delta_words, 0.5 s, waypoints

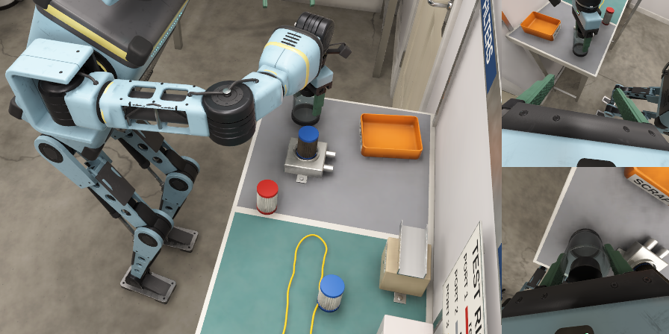R 139 968 1000, 0 100 -2, 54 -2 -84, 69. L 97 848 1241, 4 64 -76, -100 1 -4, 110. Camera 1028, 0 77 63, 100 0 0

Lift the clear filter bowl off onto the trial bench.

R down 11 cw 3 close 12 L right 0
